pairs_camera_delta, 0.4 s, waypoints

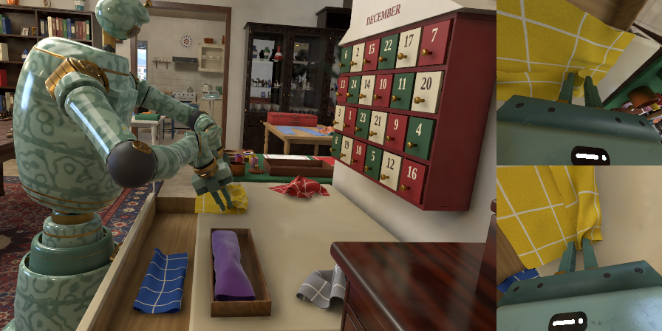R -66 116 1060, 38 82 44, 92 -38 -8, 14. L -91 68 1266, 18 84 51, -17 -49 86, 20. Base. Camera 1118, 6 -98 -21

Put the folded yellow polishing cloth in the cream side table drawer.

R: position x=-12 y=-5 z=-9 rotation rx=-6.5 ry=-3.4 rz=+6.8 | L: position x=-5 y=-13 z=+37 rotation rx=-13.6 ry=-4.1 rz=+2.3 | base forward=+0 left=+0 turn_left=+0.0
